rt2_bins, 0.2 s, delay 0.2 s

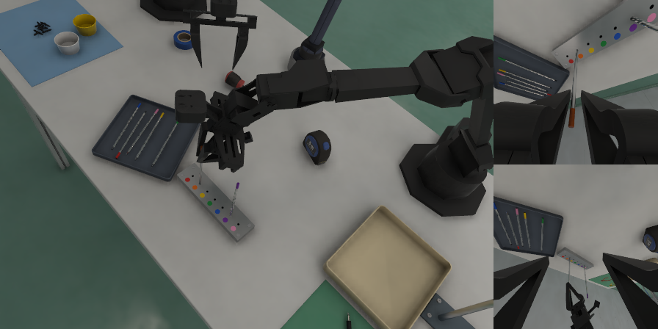R 312 -77 166, 40 36 -84, -68 74 0, 66. L 497 46 131, 35 -34 -88, 67 74 -2, 13. Camera 785 295 713, -48 -25 -84, -63 77 14

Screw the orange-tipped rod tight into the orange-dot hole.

0 128 128 128 128 128 128 0 129 127 119 132 127 203 206
